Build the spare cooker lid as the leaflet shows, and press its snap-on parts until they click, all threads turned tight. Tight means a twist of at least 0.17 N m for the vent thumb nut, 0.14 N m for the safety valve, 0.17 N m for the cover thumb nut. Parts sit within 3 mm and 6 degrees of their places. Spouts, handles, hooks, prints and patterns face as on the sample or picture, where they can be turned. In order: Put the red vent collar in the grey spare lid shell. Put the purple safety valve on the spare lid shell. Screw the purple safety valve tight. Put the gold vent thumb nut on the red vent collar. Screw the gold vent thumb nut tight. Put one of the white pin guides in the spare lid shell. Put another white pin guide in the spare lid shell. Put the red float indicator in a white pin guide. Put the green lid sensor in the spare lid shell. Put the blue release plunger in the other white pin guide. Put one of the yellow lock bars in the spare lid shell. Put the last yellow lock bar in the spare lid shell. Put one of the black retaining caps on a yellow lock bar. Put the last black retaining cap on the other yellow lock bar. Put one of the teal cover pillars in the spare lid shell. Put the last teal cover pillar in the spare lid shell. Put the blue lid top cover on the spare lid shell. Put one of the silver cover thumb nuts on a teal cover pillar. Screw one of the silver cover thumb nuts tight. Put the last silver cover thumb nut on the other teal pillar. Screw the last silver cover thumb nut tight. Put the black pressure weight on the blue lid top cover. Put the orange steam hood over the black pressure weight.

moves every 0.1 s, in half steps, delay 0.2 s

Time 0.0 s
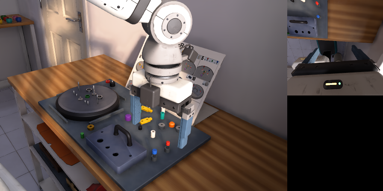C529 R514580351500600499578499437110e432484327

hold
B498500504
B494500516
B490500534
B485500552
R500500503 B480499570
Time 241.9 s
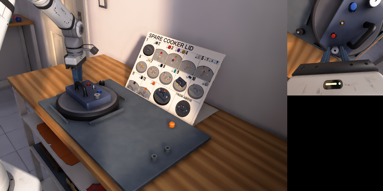C529 R435618486500600500507500400031e420508409

R500498500502388499500
R500498500502388499500
R499500498500388500500
R500500500500388500500
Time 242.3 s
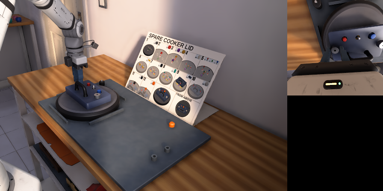C529 R435618486500600500579500439031e421508408

R500500500502388499500
R500500500502388499500
R500500500500388500500
R500500500500388500500
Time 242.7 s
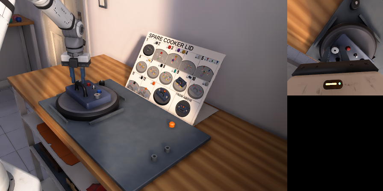C529 R435618486500600500598500518031e421508408

R500500500502388499500
R500498497502390499500
R499498498500390500500
R500500500500388500500
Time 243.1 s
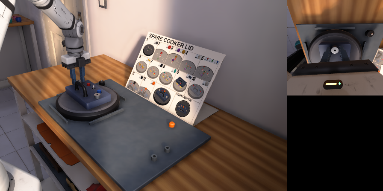C529 R435618486500600500552500585031e421508408

R500500500502388499500
R500500500502388499500
R500498500502388499500
R500500500500396500469
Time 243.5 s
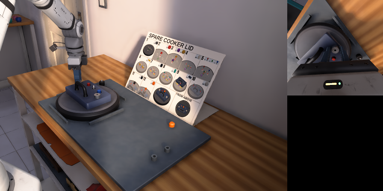C529 R435618486500600500471500596031e420508409

R500500500500436500500
R500500500500478500500
R502500499500496500500
hold
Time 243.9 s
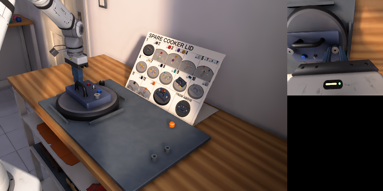C529 R435618486500600500429500570024e420508409

hold
R502500499500548500500
R502500499500594500500
R502500499500610500500
R502500499500612500500
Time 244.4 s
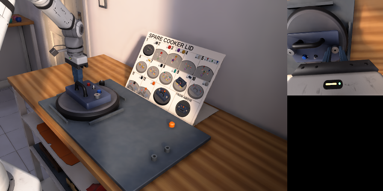C529 R435618486500600500447500585024e420508409

R500500500500614500500
R500500500498612501500
R500500500498612501500
R500500500500612500500
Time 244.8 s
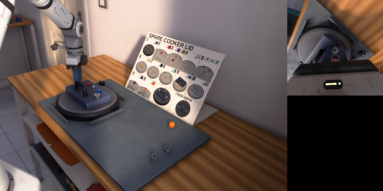C529 R435618486500600500528500596024e420508409

R500500500498612501500
R500500500498612501500
R500500500500612500500
R500500500498612501500
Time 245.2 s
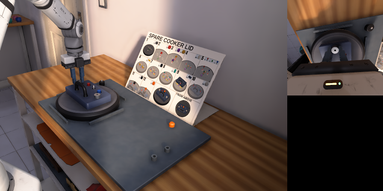C529 R435618486500600500590500543024e420508409

R500500500498612501500
R500500500500612500500
R502500499500612500500
R502500499500612500500
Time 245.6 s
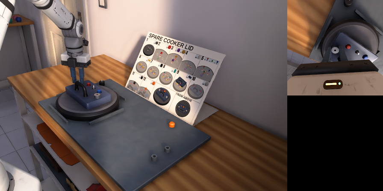C529 R435618486500600500592500461024e420508409

R502500499500612500500
R502500499500612500500
R502500499500612500500
R502500499500610500500
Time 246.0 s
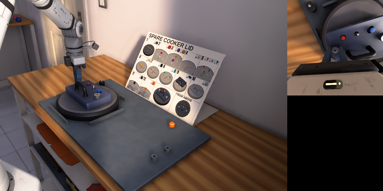C529 R435618486500600500532500405024e420508409

R502500499500610500500
R502500499500612500500
R502500499500612500500
R502500499500612500500
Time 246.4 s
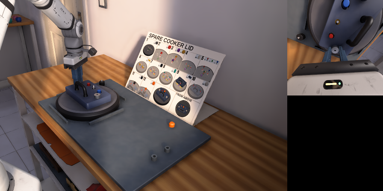C529 R435618486500600500452500413024e420508409

R502500499498612501500
R502500499500604503510
R502500499501566502507
R502500499500524500500
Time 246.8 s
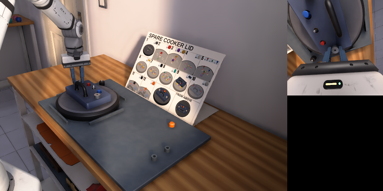C529 R435618486500600500403500477024e421508409

hold
R498500501500492500500
R500498500500452500500
R499498498500410500500
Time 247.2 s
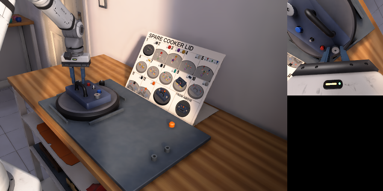C529 R435618486500600500400500496031e421508409

R499500498500392500500
R500500500500390500500
R500500500500388500500
R500500500500388500500
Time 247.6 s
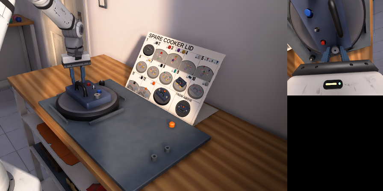C529 R435618485500600500423500436031e420508409

R500500500501388502500
R500498500501388502500
R500498500502388499500
R500500500502388499500
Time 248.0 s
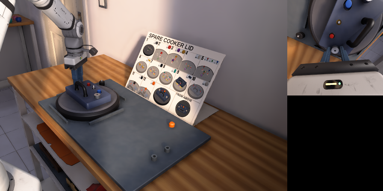C529 R435618486500600500496500400031e421508409

R500500500500388500500
R502500499500390500500
R500500500502390499500
R499498498502388499500
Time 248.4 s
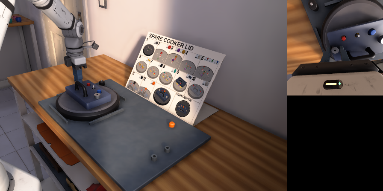C529 R435618486500600500572500431031e421508409

R499498498500388500500
R500500500500388500500
R500500500500388500500
R500500500500388500500
